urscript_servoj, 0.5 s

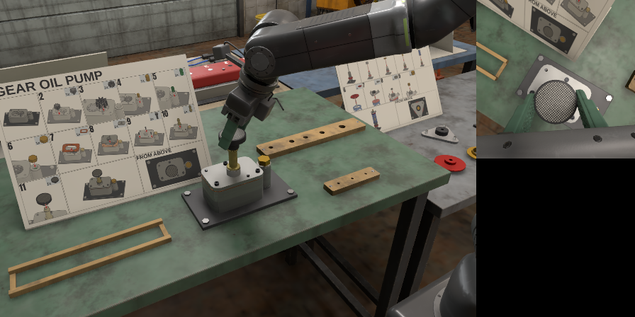R joints -40 18 89 -4 50 10, 497 267 1009, 34 21 -91, 54 -84 1, 54. Torso joints 352. Camera -122 593 1401, 74 -40 -54, -49 -87 -3
servoj([-0.7014, 0.3064, 1.5462, -0.0770, 0.8763, 0.1674])
rq_move(129)
set_torso([0.352])

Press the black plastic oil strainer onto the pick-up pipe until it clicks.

servoj([-0.7002, 0.3271, 1.5615, -0.0766, 0.8435, 0.1682])
rq_move(150)
